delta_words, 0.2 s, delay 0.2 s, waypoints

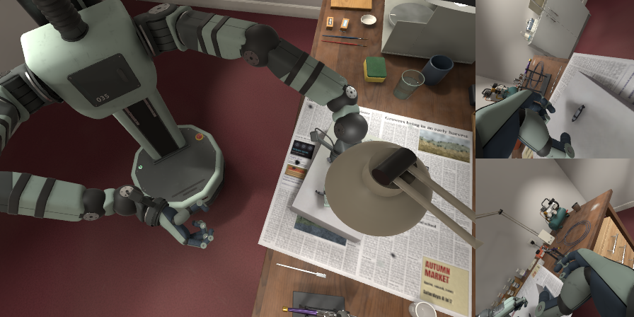R -104 561 115, 97 -2 25, 24 32 -92, 26, tips 13 9 93, 14 58 92, 5 37 63, -8 34 55. L 197 689 209, 20 98 -9, 39 1 92, 27, tips 13 -9 93, 14 -60 92, 5 -37 63, -9 -34 55. Camera 1522, -8 90 43, 100 9 0

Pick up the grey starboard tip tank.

R right 63 down 44 near 1 tipaway 1 cw 3 tipright 1 close 15t501512498i501495499m500500500r500500500 L up 1 ccw 1 close 10t501492498i500502500m500500500r500500500
